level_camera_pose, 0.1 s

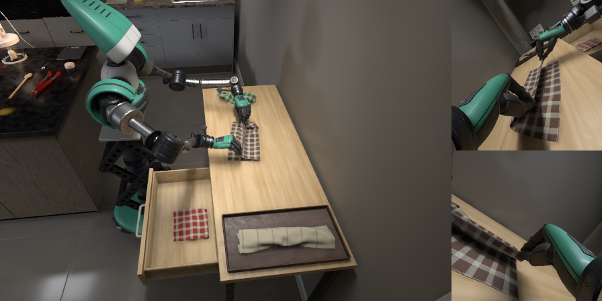R 66 942 960, 69 72 -4, 72 -69 -3, 0, tips 14 40 125, 20 51 126, 3 47 125, -13 47 121, -27 49 109. L 86 943 1197, 8 91 -41, -31 42 85, 0, tips 13 -41 124, 21 -48 125, 5 -51 128, -13 -47 122, -28 -49 110. Base. Camera 1863, 0 70 71, 100 0 0
R516736490569572496572431497000t500500500i500500500m500500500r500500500l500500500 L522736549508591459469542585000t500500500i500500500m500500500r500500500l500500500 B500500500

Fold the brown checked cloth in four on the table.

R515738490570571496571430496000t504528488i499483493m502493496l499501501 L520738549510590459476543587000t506474489i498515493m499511494
